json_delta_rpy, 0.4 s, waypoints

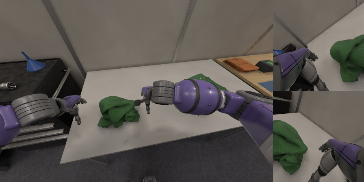R 416 -113 952, 0 0 -100, 100 0 0, 96, tips 15 -12 123, 21 106 124, 4 106 125, -13 107 122. L 420 221 953, 0 0 -100, -100 0 0, 96, tips 15 12 123, 21 -106 124, 4 -106 125, -13 -107 122. Base. Head -10 48. Camera 140 -14 1367, 66 -12 -74, -17 -98 0

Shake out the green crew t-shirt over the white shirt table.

{"right": {"position": {"x": -0.6, "y": 5.5, "z": -4.0}, "thumb": {"thumb_x": 0.0, "thumb_y": 4.0, "thumb_z": 1.0}, "index": {"index_x": 0.0, "index_y": -3.0, "index_z": 1.0}, "middle": {"middle_x": 0.0, "middle_y": -4.0, "middle_z": 0.0}, "ring": {"ring_x": 0.0, "ring_y": -4.0, "ring_z": 0.0}}, "left": {"position": {"x": -2.1, "y": -5.7, "z": -4.4}, "thumb": {"thumb_x": 0.0, "thumb_y": -3.0, "thumb_z": 1.0}, "index": {"index_x": 0.0, "index_y": 3.0, "index_z": 1.0}, "middle": {"middle_x": 0.0, "middle_y": 4.0, "middle_z": 0.0}, "ring": {"ring_x": 0.0, "ring_y": 4.0, "ring_z": 0.0}}, "base": {"forward": -0.1, "left": 0.1, "turn_left": 0.0}, "head": {"pan": -0.1, "tilt": 0.0}}
